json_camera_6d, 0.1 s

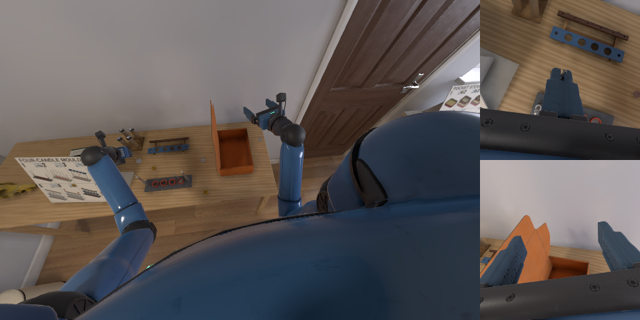R 70 -216 651, -43 -62 65, 89 -39 22, 94. L -545 -35 780, -17 -11 98, 96 -24 14, 2. Base. Camera 1739, 0 -49 -87
{"right": {"position": [0.070, -0.216, 0.651], "rotation": [-0.116, -0.680, -0.724, 0.895, -0.388, 0.221], "gripper": 0.094}, "left": {"position": [-0.545, -0.035, 0.780], "rotation": [-0.220, -0.965, -0.142, 0.960, -0.240, 0.142], "gripper": 0.002}, "base": [0.000, 0.000, 0.000]}

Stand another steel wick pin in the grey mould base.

{"right": {"position": [0.071, -0.215, 0.651], "rotation": [-0.116, -0.680, -0.724, 0.895, -0.388, 0.221], "gripper": 0.094}, "left": {"position": [-0.539, -0.018, 0.790], "rotation": [-0.220, -0.965, -0.142, 0.960, -0.240, 0.142], "gripper": 0.000}, "base": [0.000, 0.000, 0.000]}
